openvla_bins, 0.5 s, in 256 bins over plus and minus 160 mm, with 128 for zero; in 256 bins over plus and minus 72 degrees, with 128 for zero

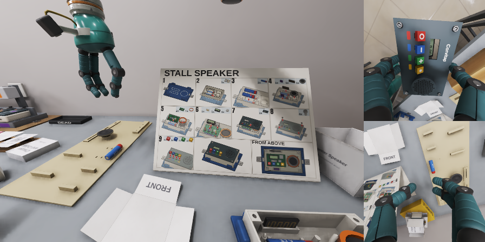R -189 -77 306, 2 93 38, -92 -13 37, 32, tips 0 -25 145, 12 24 147, -12 24 147. L -350 158 -75, 0 93 37, -59 -30 75, 97, tips 0 59 145, 12 -55 147, -12 -56 147. Base. Head -46 22. Camera 254, 0 -93 -37

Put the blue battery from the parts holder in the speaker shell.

106 211 160 127 109 122 66 128 128 128 128 128 128 128 128 128 128 128 128 128 128 128 166 128 127 128 128 127 128 128 127 128 128 128 128 128 128
